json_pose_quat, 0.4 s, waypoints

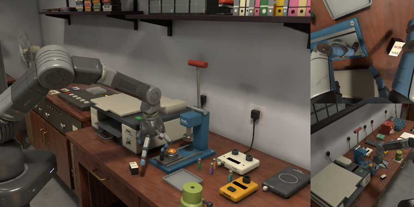R 516 262 77, 6 17 -98, -97 25 -1, 57, tips 0 -36 137, 114 0 129, 0 37 138, -115 0 129. Camera 685 -825 617, -14 94 -30, 99 15 -1
{"arm": {"position": [0.516, 0.262, 0.077], "rotation": [0.073, -0.612, 0.786, 0.049], "gripper": 0.057, "thumb": [0.000, -0.036, 0.137], "index": [0.114, 0.000, 0.129], "middle": [0.000, 0.037, 0.138], "ring": [-0.115, 0.000, 0.129]}}

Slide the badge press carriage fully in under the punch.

{"arm": {"position": [0.489, 0.252, 0.057], "rotation": [0.099, -0.531, 0.839, 0.069]}}
